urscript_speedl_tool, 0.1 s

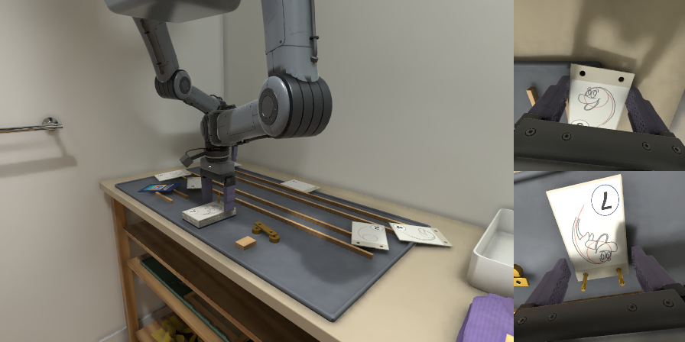R -105 327 806, 0 100 0, -70 0 72, 87. L -140 342 1352, -7 100 -6, 84 9 53, 79. Base. Camera 372, 0 28 96, 100 -1 0

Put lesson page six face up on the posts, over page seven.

speedl(in_tool([-0.040, -0.060, -0.137, -0.01, 0.00, 0.18]), a=5) # right
rq_move(19) # right
speedl(in_tool([-0.070, -0.043, -0.154, -0.26, 0.07, 0.27]), a=5) # left
rq_move(64) # left
set_base([0.000, 0.000, 0.00])
